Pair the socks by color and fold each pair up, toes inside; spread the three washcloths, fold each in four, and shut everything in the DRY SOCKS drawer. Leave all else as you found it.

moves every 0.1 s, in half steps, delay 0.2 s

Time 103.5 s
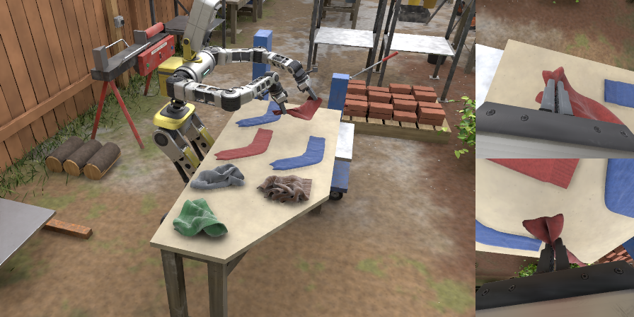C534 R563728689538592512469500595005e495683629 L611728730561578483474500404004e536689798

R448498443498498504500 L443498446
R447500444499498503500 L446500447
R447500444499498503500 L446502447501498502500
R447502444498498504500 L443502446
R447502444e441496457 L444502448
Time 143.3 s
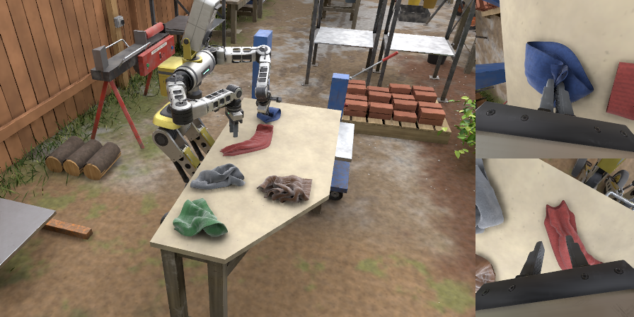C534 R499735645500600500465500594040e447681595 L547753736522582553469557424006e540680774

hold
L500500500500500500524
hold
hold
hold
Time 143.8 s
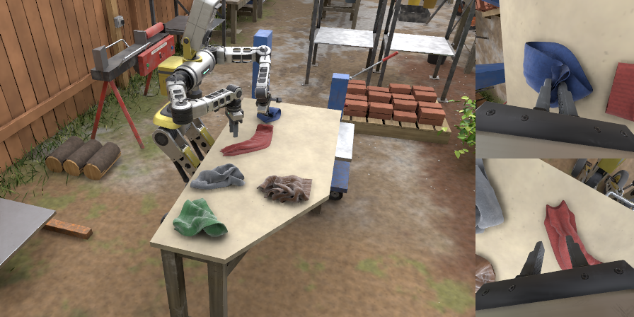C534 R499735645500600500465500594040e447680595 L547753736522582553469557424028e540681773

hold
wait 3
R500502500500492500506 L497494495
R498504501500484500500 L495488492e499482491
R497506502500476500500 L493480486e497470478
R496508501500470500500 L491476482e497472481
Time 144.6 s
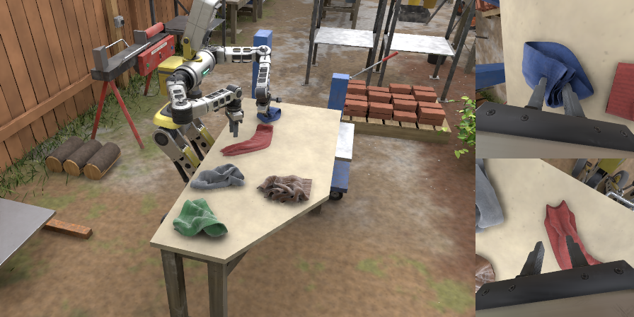C534 R499735645500600500463500593040e447680595 L547753736522582553469557424030e540681773

R496510501500468500500 L491476479
R496510501500468500500 L491480479
R495508503500466500500 L495480477493500504500
R495510503502466499500 L495482477487500506500
R495510503501468497500 L496484476484498505500
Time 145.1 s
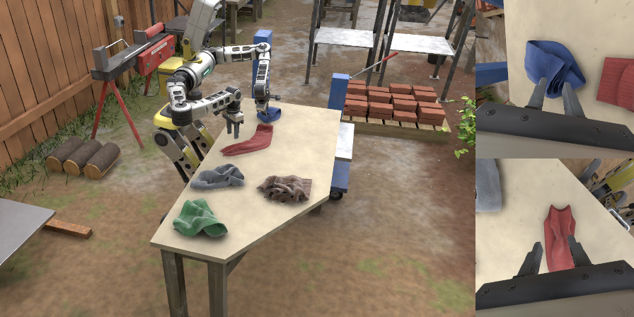C534 R498737645500600500440500580046e447682595 L545747731522582553469557424030e539675768

R492510503501468497500 L494486476484498505500
R493510504501466497500 L494486476483500507500
R493510504499466498500 L495486477483500507500
R492510503499468498500e496498498 L496490476484498505500
R492510503502468499500e492498498 L495492474484498505500
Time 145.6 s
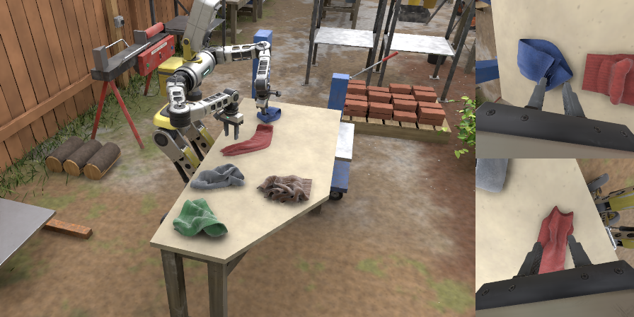C534 R496740646502600501418501557046e445684594 L543743724517590541466545417030e539674771

R492510503502466499500e492500498 L495496474486500507500
R492512503501466497500 L495500474486500507500
R493510500499468496500 L495502474484500505500
R491510501499468496500 L496502472484500505500
R493510500498468497500 L496504472484500505500
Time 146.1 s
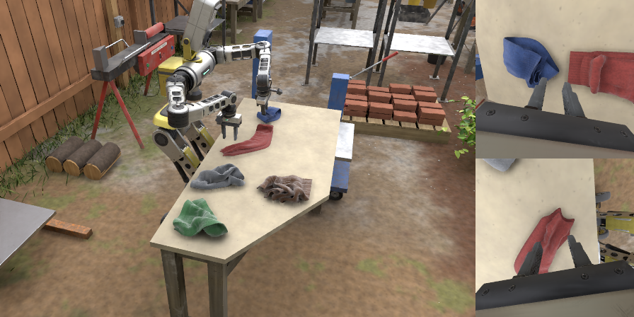C534 R495742647504600502404503529046e443684594 L542741718511595528465530411030e539674773

R493510500499466498500 L495506470486500507500
R493510500501466497500 L496506472486500507500
R492512498499468496500 L496506472486500504500
R492512498499468496500 L497508473486500504500
R494514499499468496500 L495510474487500506500
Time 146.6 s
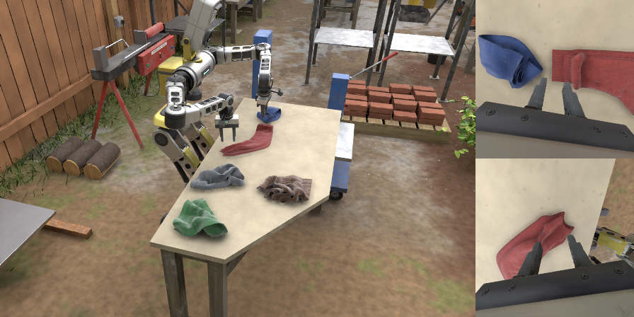C534 R492745647506600503400506498046e439685593 L541742710506599515464516408030e540677773

R494516499498468497500 L497514478487500506500
R493518497498468497500 L499518479489500505500
R494516499499474498500 L499518484491500504500
R496514498499482498500 L498514487494500502500
R499508498499490498500
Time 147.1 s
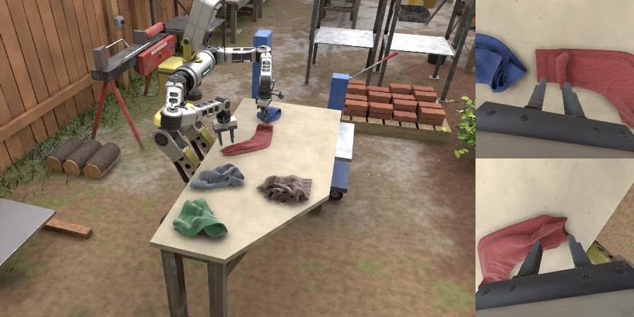C534 R491749646509600504406510469046e435686593 L540745704501600503463503407030e540681773

hold
R500498500 L500500500
hold
hold
hold
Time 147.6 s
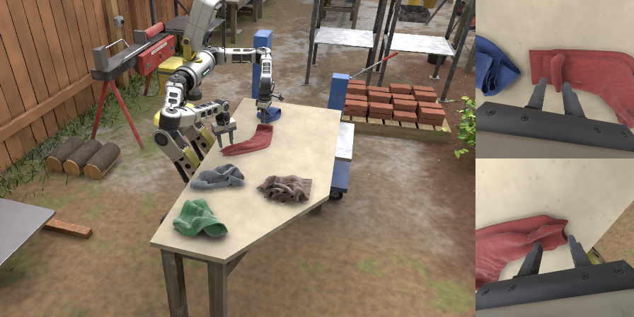C534 R490751646510599504409510460046e434687593 L540747702500600500463500407030e540682773

R500506500 L501508497500502500500
R500510500 L501518494498504501500
R500516500 L500528493500506500500
R500522500 L500534493500508500500
R500526500 L499536496500506500500
R498526501 L500534500
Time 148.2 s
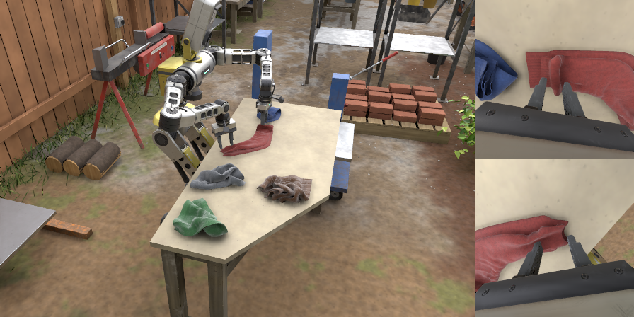C534 R490753646510599504409511460046e435688593 L540751701500600500461500408030e540684772

R498524501 L500530500
R500520500 L499524498
R502516499 L500518500
R500514500 L500514500
R500510500 L500508500
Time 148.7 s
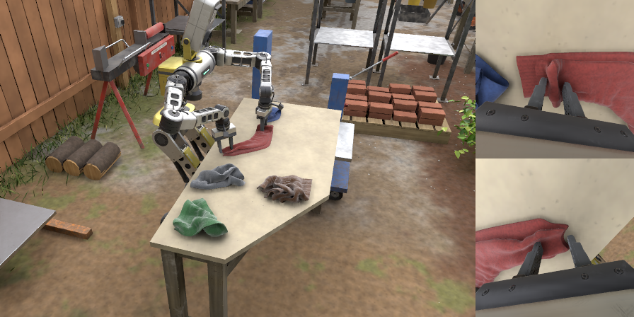C534 R490759646510599504409510460046e435690593 L540759700500600500459500409030e540689771

R500506500e504494499 L500506500
hold
hold
hold
hold
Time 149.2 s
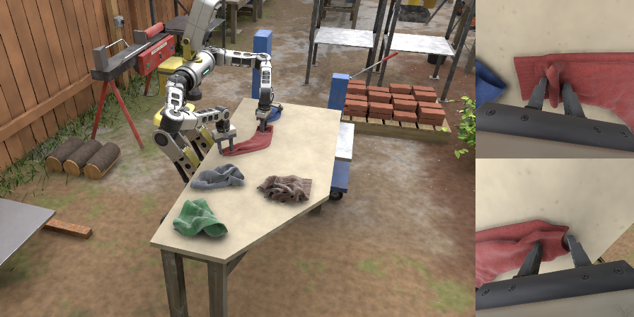C534 R490761646510599504409510460046e436689593 L540761700500600500459500409030e540690771

hold
R503506501502500499494 L505504511500500500534
R506506501 L509504521
R510504505502500499494 L510506522
R513504506 L507504514
R510504505501500497494
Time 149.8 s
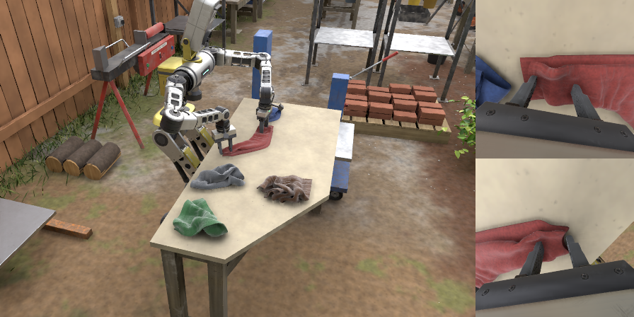C534 R490761646509600504409510460036e436689593 L541761703500600499459500409064e540690773

R509504503 L503504505
R509504503500500500494
R509504503
R507504503500500500494
R507504503
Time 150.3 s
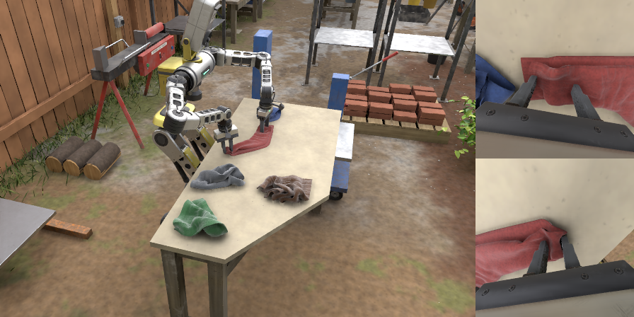C534 R493761647509599504409510460025e439690594 L541761704500600499458499409064e540690775

R506504501500500500494
R506504501
R503504501500500500495
hold
R500506500501500502497
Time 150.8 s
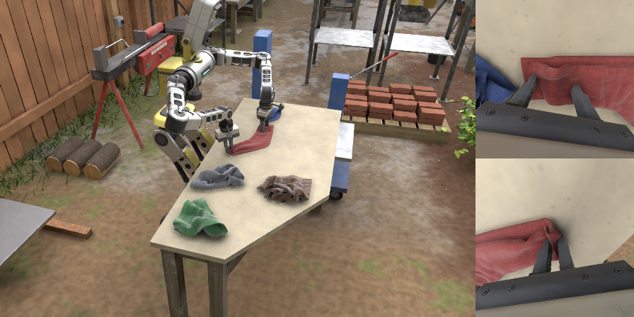C534 R494761648510599504409511460008e441690594 L541761704500600499458499409064e540690775

hold
hold
hold
R503496501499500503500 L501494502
R506486501498500504500 L501480502
R510474505498500504500 L501464502
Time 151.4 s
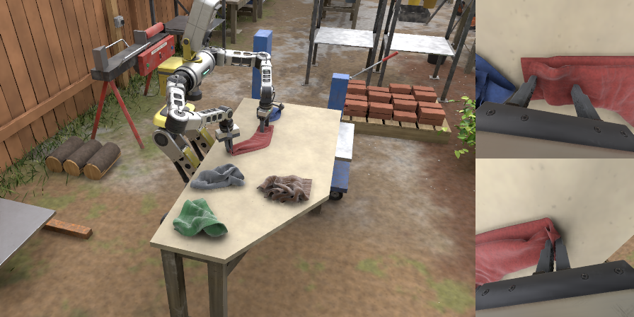C534 R494761648510599505409511460006e441690594 L541761704500600499458500409064e540690775

R514464507498500504500 L499452503
R521462510497498507500 L501450504
R527462511497494507500 L501452509
R532462512497490507500 L502454518
R533464514497490507500 L502456525e498472525
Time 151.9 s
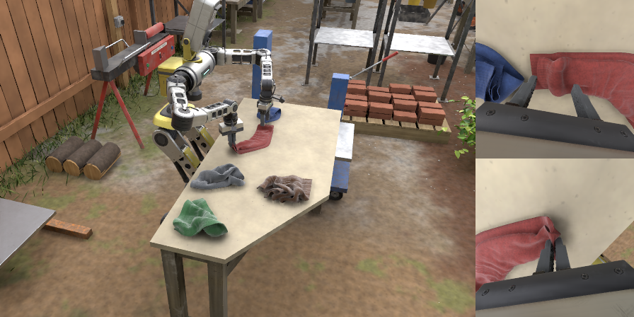C534 R498753650505600503409506459006e447688595 L541750705500600500459500409064e540686776

R537470516495490508500 L505462530e496474531
R539474515494488509500 L506468534
R538478514493488512500 L508474538
R538480514492488513500 L510476541
R539484515490488514500 L515480548
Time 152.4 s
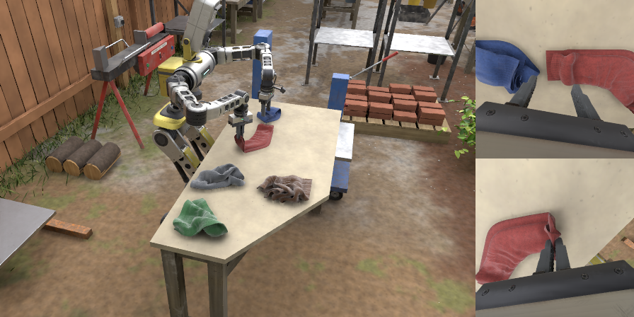C534 R508744654497600499414497450006e461684599 L543739712500600500459500409064e539679783

R538486518490486514500 L516482550
R536492522490486514500 L516486550
R533498524489486512500 L516490550
R530506528487486513500 L517494551
R530514531487484516500 L515496552
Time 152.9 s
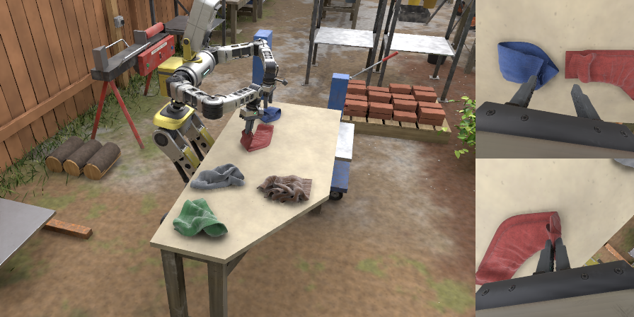C534 R518741659485598489421481441006e477682609 L546734725500600500459500409064e536678796

R527520535487484516500 L514498551e481494541
R526520536487484516500e550500565 L515498548
R525522531485488514500e549496571 L513498542
R527522530485490514500 L511500538
R526528529487490513500e539494577 L510502534e490498514
